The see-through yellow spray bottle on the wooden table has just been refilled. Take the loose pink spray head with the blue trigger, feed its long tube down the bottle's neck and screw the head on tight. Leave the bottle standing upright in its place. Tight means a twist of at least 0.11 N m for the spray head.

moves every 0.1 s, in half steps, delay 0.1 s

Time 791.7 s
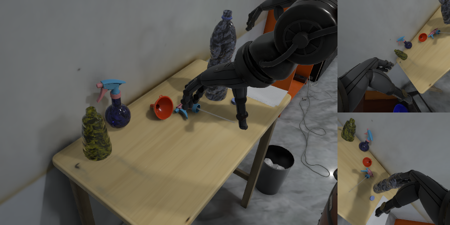C539 R569592453500600501421500561081t513490603i518589604m503590605r489590602e660517424 L522583352500600500579500439081t513510603i518411604m503411605r489410602e600510294

hold
R500504500 L500504500
R500518500e500518500 L500518500e500518500
R500534500e500536500 L500536500e500536500
R500548500e500544500 L500548500e500544500
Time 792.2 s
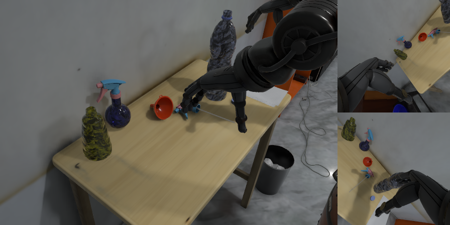C539 R569596453500600501421500561081t513490603i518589604m503590605r489590602e660521424 L522588352500600500579500439081t513510603i518411604m503411605r489410602e600514294

R500548500e497542501 L500548500e497542501
R500544500e500540500 L501544498e500540500
R500540500e500540500 L501540498e500540500
R501536498e502540501 L500536500e503540499
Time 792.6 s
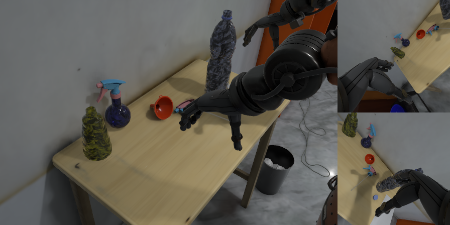C539 R569606453500600501421500562081t513490603i518589604m503590605r489590602e659530424 L522598352500600500579500439081t513510603i518411604m503411605r489410602e600523295

R501526498e505538498 L502526501e505540498
R502512501 Le505524498
L500500500
hold
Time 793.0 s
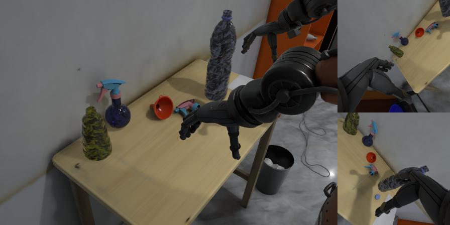C539 R569609453500600501421500561081t513490603i518589604m503590605r489590602e660535424 L522601352500600500579500439081t513510603i518411604m503411605r489410602e600529294

hold
hold
hold
Lr500502500
Li501500500m501500500r500521501
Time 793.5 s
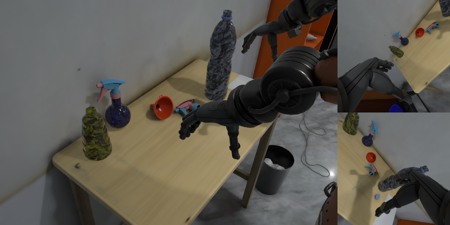C539 R569610453500600501421500561081t513490603i518589604m503590605r489590602e660535424 L522601352500600500579500439081t513510603i518411604m503411605r489410602e600528294

Li502500500r501546487
Lm502500500r502551465
Lr502535454
hold
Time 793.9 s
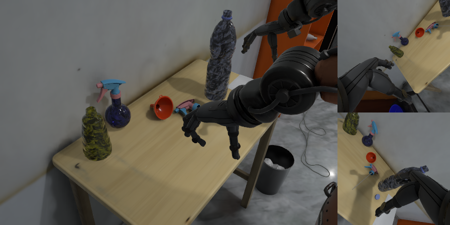C539 R569610453500600501421500561081t513490603i518589604m503590605r489590602e660535424 L522601352500600500579500439081t513510603i520411604m505411605r491464572e600528294

hold
Lr500500495
L502502505499502502500t500494501i500508501m500507500
L503512525500510506500t500489501i500515501m500512500
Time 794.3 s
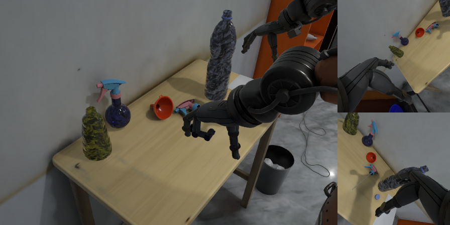C539 R569610453500600501421500562081t513490603i518589604m503590605r489590602e660535424 L522601352499600500579501439081t513510604i520413605m505412605r492466556e600528294

L507526548498520510500t500487501m500512500
L512540573499530514500t500490500i500503500
L514548591499536519500t500488501i500504501m500505500r500500499
L513554598498538521500t500496500i500503500m500505500r500501500
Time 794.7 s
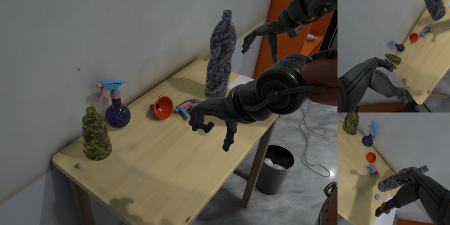C539 R569610453500600501421500562081t513490603i518589604m503590605r489590602e660535424 L524609367489599500564507424059t513495605i520424606m505424605r491466555e593529300

L513554598498540523500t500487500i500508500m500506500r500500499
L514552596496540520500t501476496i499512499m500511498r500500497
L515550594496538520500t500497500i500501500m500503500r500499500
L515552594498538521500t500510500i500496500m500498500r500500501
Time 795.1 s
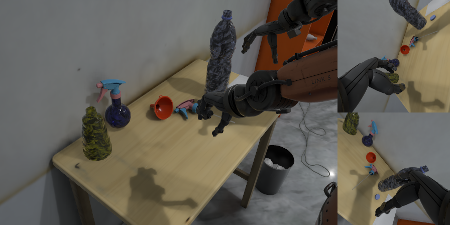C539 R569610453500600501421500562081t513490603i518589604m503590605r489590602e660535424 L526621388474596503537513408031t513478604i519434605m505433604r491466553e584531317

L514552596498538521500i501493500
L512554595498538523500
L512554597498540523500
L512554597498540521500m500499500e483544594
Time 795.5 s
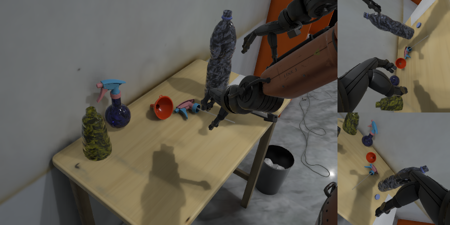C539 R569610453500600501421500562081t513490603i518589604m503590605r489590602e660535424 L529633410460591511506515401053t513494605i520428605m505428605r491466555e580538339

L512554595498540521500
L513552593498538521500
L512550591498538521500
L511552592498538521500
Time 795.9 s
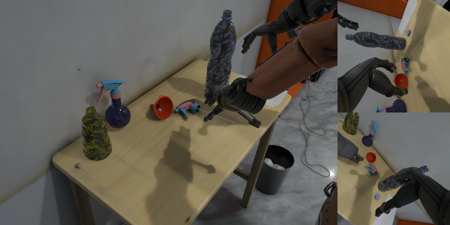C539 R569610453500600501421500562081t513490603i518589604m503590605r489590602e660535424 L532644431451584523475512404054t513494605i520427605m505427605r491466555e577549357

L510554594498538521500
L512554595498540521500
L510550590498538521500
L506540571498530516500
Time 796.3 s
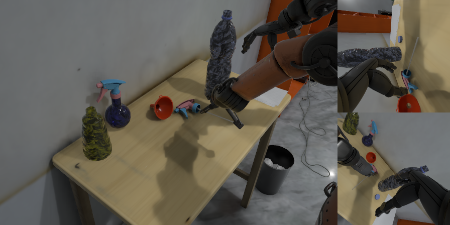C539 R569610453500600501421500562081t513490603i518589604m503590605r489590602e660535424 L534656452447577536447504415054t513494605i520427605m505427605r491466555e573566370

R500498500 L506526550497520512500
L504512523500510506500
L502502507
hold
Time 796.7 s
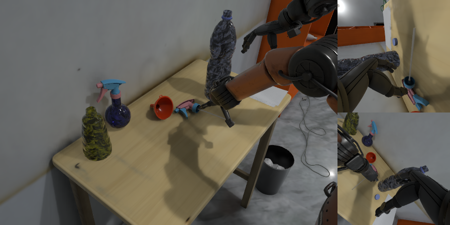C539 R569610453500600501421500562081t513490603i518589604m503590605r489590602e660535424 L535659459447574541439500421054t513494605i520427605m505427605r491466555e573572373

hold
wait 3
L498496499
hold
L500498500
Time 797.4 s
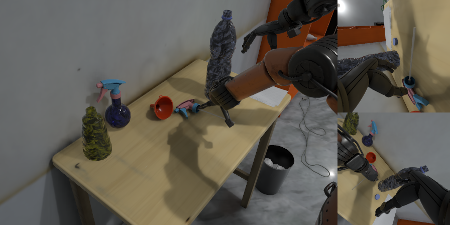C539 R569610453500600501421500562081t513490603i518589604m503590605r489590602e660535424 L535659459447574541439500421054t513494605i520427605m505427605r491466555e573572373

hold
Lt500499500i500501500m500501500
L497508503t500495500i500502500m500502500
L488518508500496500500t501484499i499507500m500507499r500500498
L482526512t500493500i500503500m500503500r501500500
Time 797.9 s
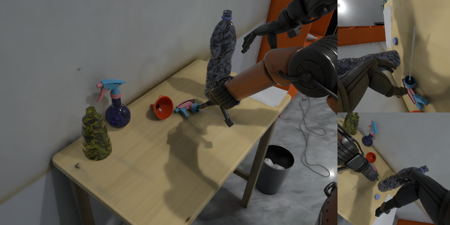C539 R569610453500600501421500562081t513490603i518589604m503590605r489590602e660535424 L534660459447574541439500420051t513492605i520429605m505429605r491466555e572574374

L482530514500496500500t501483498i499509499m500509499r500500498
L482528514t499507500i500498500m500498501r500500501
L480526514
L483522511
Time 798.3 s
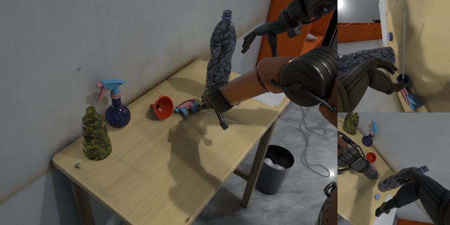C539 R569610453500600501421500562081t513490603i518589604m503590605r489590602e660535424 L530666462446574539441500419036t513482604i519434605m505434605r492466554e571583377

L488516508
L493510506
hold
hold
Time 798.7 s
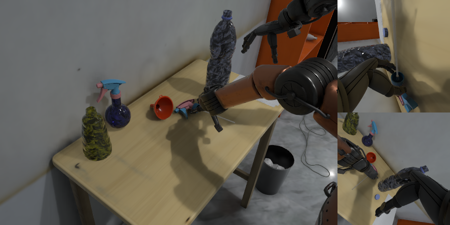C539 R569610453500600501421500562081t513490603i518589604m503590605r489590602e660535424 L528670464446574539441500419048t512491604i520430605m505430605r492466555e571587378

hold
Lt500494500i500505500m500505500
hold
Lm500505500
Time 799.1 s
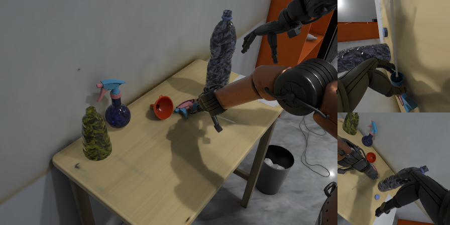C539 R569610453500600501421500562081t513490603i518589604m503590605r489590602e660535424 L528670464446574539441500419041t512487604i520434606m505434605r492466555e571587378

Lt500496500i500505500m500505500
Lt500496500i500505500m500505500
Li500505500m500505500
Lt500496500i500505500m500505500
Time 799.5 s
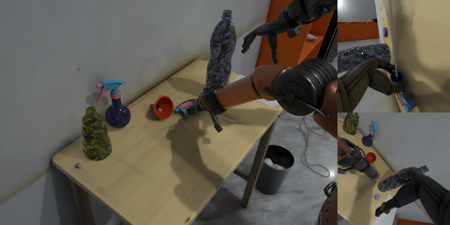C539 R569610453500600501421500562081t513490603i518589604m503590605r489590602e660535424 L528670464446574539441500419032t512483604i520439606m505439606r492466555e571587378

Lt500501500i500506500m500501500
Li500506500
Lt501491498i500504499m500505498
Lt503474493i499509497m499512496r500500498
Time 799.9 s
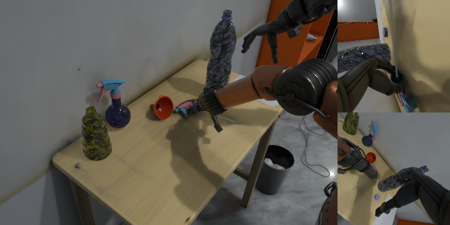C539 R569610453500600501421500562081t513490603i518589604m503590605r489590602e660535424 L528670464446574539441500419030t512485604i520443606m505441605r492466555e571587378

Lt503469490i499511496m499514495
Lt503472491i498512496r500500497
Li498513496m500515495
Lr500500498
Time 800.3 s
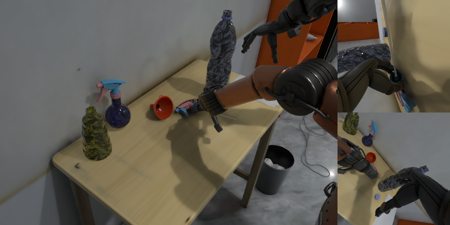C539 R569610453500600501421500562081t513490603i518589604m503590605r489590602e660535424 L528670464446574539441500419026t513481604i520443605m504441605r492466552e571587378

Lr500500498
Lt502473491r500500498
Rt500506501i500494501m500493500r500493500 L498496499
Rt500512501i500488501m500488500r500488500 L498480499r500500498
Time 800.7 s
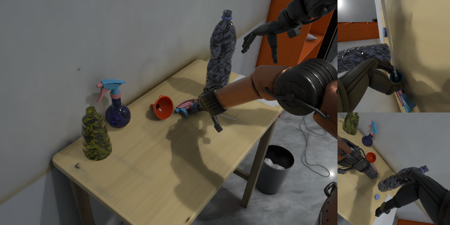C539 R569610453500600501421500562081t513492604i518585605m503586605r490586602e660535424 L528669464446574539441500419026t513481604i520444605m505442605r492466550e571587378

Ri500487501m500488500r500488500 L501462498
Rt500512500i500489500m500488500r500489500 L502438494503502503500
Rt500512500i500490500m500488500r500489500 L504418489509506510500r500499498
Rt500507500i500497500m500498500r500494500 L504406478516514519500e501424464
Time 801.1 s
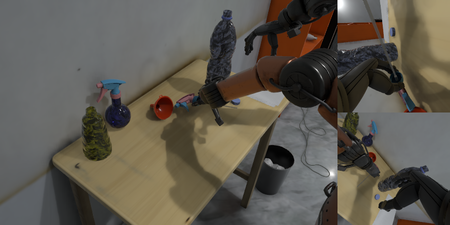C539 R569610453500600500421500562055t513505604i518572606m503573605r490574602e660535424 L528657463444571543440500420026t513481604i520444605m505442605r492466549e571576374

Rt501520498i500489499m500494499r500495500 L505400470522518526500
Rt500505500i500497500m500498500 L506400464525520529500
Rt501517497i500489499m500492499 L508402462527524530500t501473491m500515494r500499499
Rt500493500i500502500m500499500r500499500 L506404457531526536500t502471490i499513496
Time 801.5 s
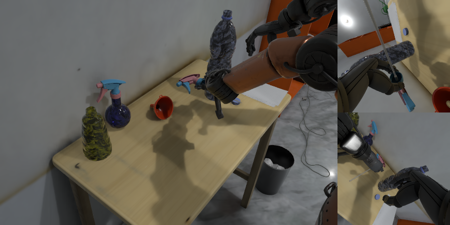C539 R569610453500600500421500562036t513518604i518565605m503568605r490569602e660535424 L529635456440549563428501430026t513481604i520444605m505442605r492465547e572560364

R496496499497502501500 L506408453534528539500t502468488i498515495m500517493
R480486496489510502500t499490501 L506420451536530540500t503465485i498517494m499519491
R462476494479518505500 L506434453535530542500t504463484m499520491
R439466491467526507500 L502450451537530542500
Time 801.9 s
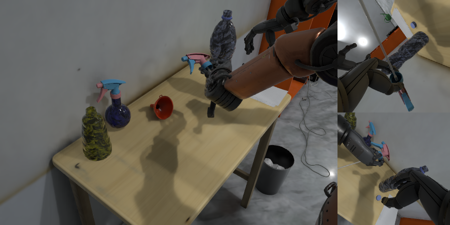C539 R565607452498600492426504567043t513512604i518567605m503568605r490569602e657536425 L530616446446512583416493447025t512481604i520445605m506442605r492464546e569553353

R427456489458532507500 L502466451539532543500t505463483
R422452486456536509500 L502484451539532543500
R422452486456536509500 L503498454536530540500
R422452486456536509500 L503506465530524533500e473540504
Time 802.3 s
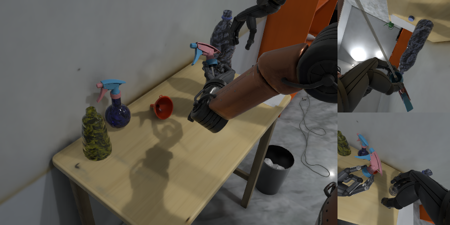C539 R548597449486592463444524580044t512511604i518567605m503568605r490569602e645543429 L532610436469473591410478463025t512480604i521445605m507441605r492464546e562559350

R426454486458534509500e435544511 L501508475521516523500
R440462489465528508500e446544511 L501506487511508511500
R459472495474522505500e463536507
R480484496488512504500
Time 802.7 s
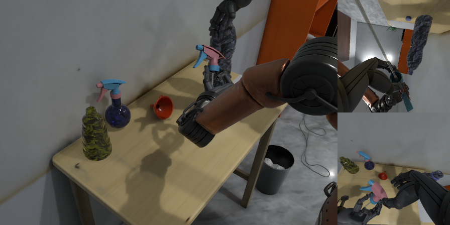C539 R534589446471578445460543581044t512511604i518567605m503568605r490569602e633552431 L532612432479461590410472467025t512480604i521445605m507441605r492464546e559564351

L502498501
Lt506463483m497521490
hold
R500504500498498499500
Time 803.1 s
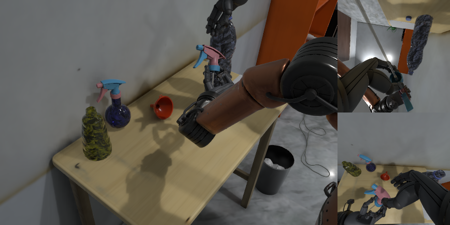C539 R533588446470577444461543581044t512511604i518567605m503568605r490569602e632553431 L532611433479462590410472467025t513480604i521445605m506442605r492464546e559564351

R497516497491494501500
R496528494485492500500e494532528 Lt505467486i497514495m498519492
R495536491483492500500e494540532 Lt503473491i498511497m499515494
R495538490485492500500e495536528
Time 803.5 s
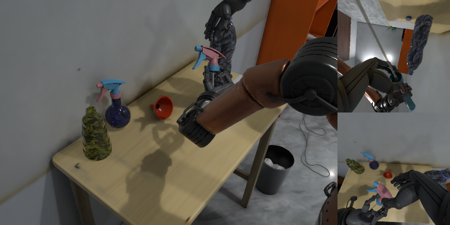C539 R532593444473572436457551575044t512511604i518567605m503568605r490569602e631559436 L532612433479462590410472467025t515480604i520444605m504442605r492464546e559564350

R496532483491494501500
R497526480 Li498512496
R497520480
R499514487
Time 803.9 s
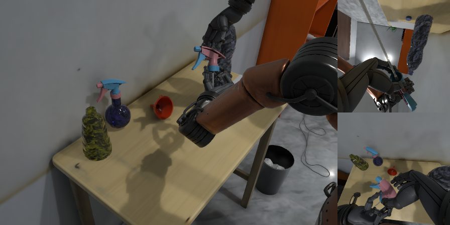C539 R531600440474569432455554572044t512511604i518567605m503568605r490569602e631561438 L532611433479462590410472467025t515481605i520444605m505442605r492464546e559564350

R498506493
Lt500473490
hold
hold
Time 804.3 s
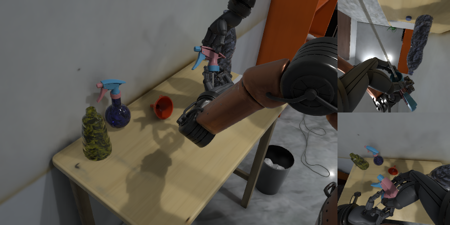C539 R531600440474569432455553572044t512511604i518567605m503568605r490569602e631561438 L532611433479462590410472467025t514481604i520444605m505442605r492464546e559564350

Rt501507500i500493500m500492500
Rt502519500i501493501m499492502
Ri501493501m499492502
Ri500493501m500491501
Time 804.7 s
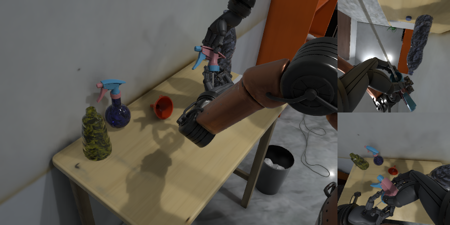C539 R531600440474569432455553572024t514525605i518561606m503561606r490569602e631561438 L532611433479462590410472467025t514481604i520444605m505442605r492464546e559564350

Ri500491500m501490499
Rt500502500i499490499m501490498
Rt500503500i499490498m501488497 Lt500473490
Rt500508499i499489498m500488497
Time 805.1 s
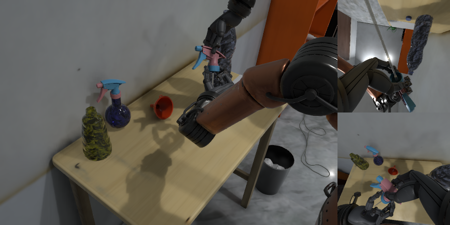C539 R531600440474569432455553572015t514526605i518554606m503553606r490569602e631561438 L532611433479462590410472467025t513481604i520444605m505442605r492464546e559564350

Rt500514497i499489498m500488497
Rt501520494i499489497m500488495
Rt501523493i499487496 Lt502471489m499516493
R501500498 Lt503468487i498513495m499518492
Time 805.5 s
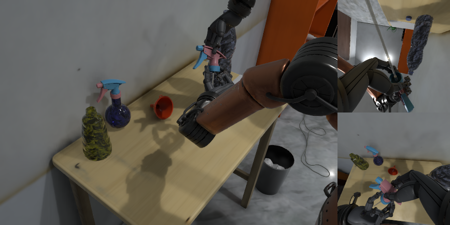C539 R531600440474569433455553572013t513526606i517552607m502551607r490569602e631561438 L532611432479462590410472467025t511481604i520445605m505441605r492464546e559564350

Lt503474491i499511497m499514494
Lt501491498i500504499m500505498
Lt500501500i500499500m501499500
Lt500504500i500497500m501497500
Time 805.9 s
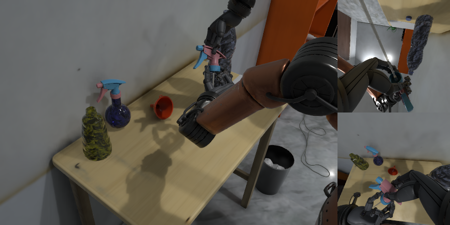C539 R531601440474569433455553572013t513527606i517552607m502552607r490569602e631561438 L532611432479462590410472467027t511482604i520444605m505440605r492464546e559563350

Lt500505500i500495500m501495500
Lt501516500i500483500m500484500r500501504
Lt501524500i500473500m500474499r500502506
Lt502524499i499475500m500475500r500502507
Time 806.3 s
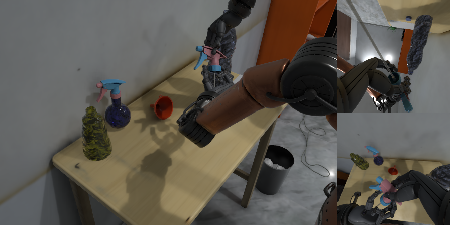C539 R531601440474569432455553572012t513527606i517552607m502551607r490569602e631561438 L532611433479462590410472467056t511495605i520428606m506426606r492465549e559564350

Lm500485499
Lt501508498i500493499r500500503
Lt499504499r500500502
Lt499503499
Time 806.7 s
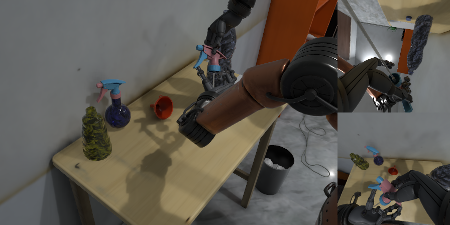C539 R531600440474569432455553572012t513527606i517552607m502551607r490569602e631561438 L532612433479462590410472467081t514510603i520412605m506411605r492466554e559564351

hold
Lt498502499
hold
Lt498501499
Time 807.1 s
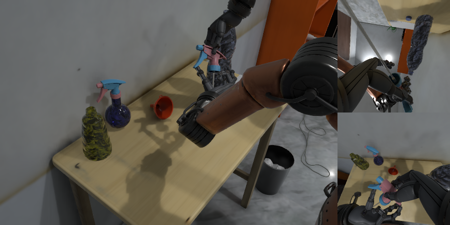C539 R531601440474569432455554572012t513527606i517552607m502551607r490569602e631561438 L532612433479462590410472467081t513512603i520412605m506411605r492466555e559564351

Lt498500500
hold
L501500496
L503504486
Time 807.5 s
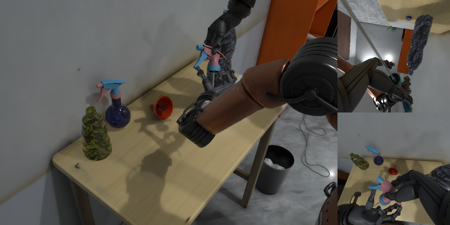C539 R531601440474569432455554571012t513527606i517552607m502551607r490569602e631561438 L532612432479462590410472467081t513511603i520412605m506411605r492466555e559564350

L506508474t497500500
L509514461
L511520451499498497500t500499500
L512522442498494484500
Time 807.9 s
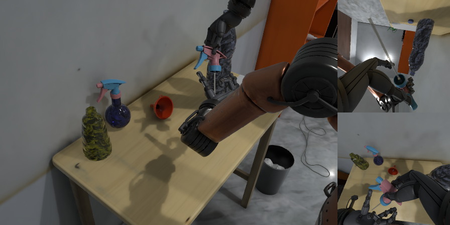C539 R531601440474569432455554572012t513527606i517552607m502551607r490569602e631561438 L534615424478462590410473467081t511511603i520412605m506411605r492466555e558562347

L511520440495488468500
L506518440494482455500
L501518442494478444500
L493518448496476438500
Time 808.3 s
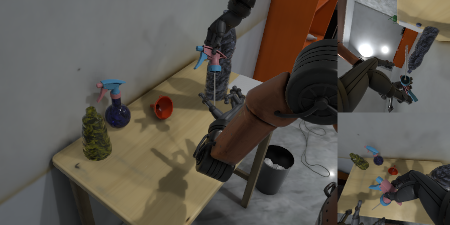C539 R531601440474569432455553572012t513527606i517552607m502551607r490569602e631561438 L534620411457477587410501456081t512510603i520412605m506411605r492466555e557560340

R501498498500498500500 L487518452499478435500
R495488485506488502500 L483516457504478435500
R489478468514478508500 L477516461506480436500
R482468446521464512500 L473514466510482437500
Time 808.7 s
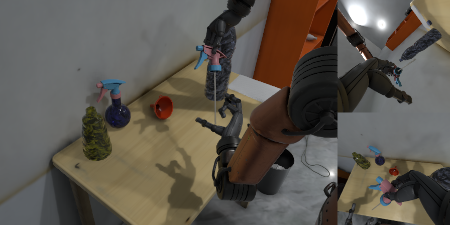C539 R530598436478572434448549570012t513527606i517552607m502551607r490569602e630560437 L529625401438502578430542443081t512510603i520412605m506411605r492466555e554560333

R479458434526454515500 L467514470511482438500
R476454429531450514500 L463514475514482437500
R477454427531448514500 L457514477518482436500
R477456427530448516500 L454514480520482437500
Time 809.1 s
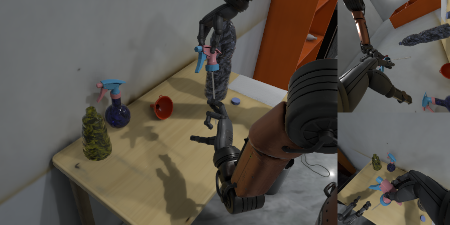C539 R525589422493584445421528554012t513527606i517552607m502551607r490569602e625559430 L521629395434526571466574442081t512510603i520412605m506411605r492466555e552562328

R478456429528450515500 L451516483522484438500
R478456429528452515500 L448516486524484439500
R479458427528452515500 L442516488526484439500
R483464440525460514500 L441516492530484441500
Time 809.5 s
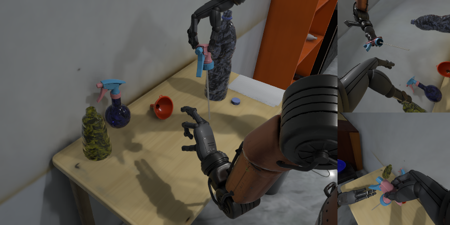C539 R520580407500593464404509525012t513527606i517552607m502551607r490569602e618558421 L510633392442543569512589455081t512510603i520412605m506411605r492466555e549565323

R488474459518470509500 L440514494531484443500
R495484479509484506500 L437514497533484444500
L432516499534484445500
R500500500500500500500 L428518502538484446500
